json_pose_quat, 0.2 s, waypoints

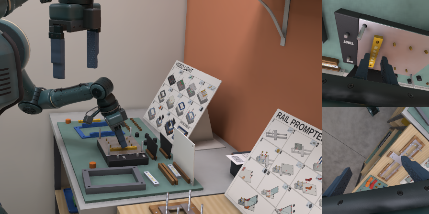R 333 -270 444, 0 0 -100, 43 90 0, 110. L 420 327 64, 34 9 -94, -25 97 0, 25. Base. Camera 431 -1147 620, 8 96 -28, 100 -7 4
{"right": {"position": [0.333, -0.270, 0.444], "rotation": [0.002, 0.218, 0.976, -0.001], "gripper": 0.110}, "left": {"position": [0.420, 0.327, 0.064], "rotation": [0.178, -0.126, 0.976, 0.022], "gripper": 0.025}, "base": [0.000, 0.000, 0.000]}

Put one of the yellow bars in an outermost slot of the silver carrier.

{"left": {"position": [0.406, 0.366, 0.074], "rotation": [0.157, -0.131, 0.979, 0.018], "gripper": 0.028}}
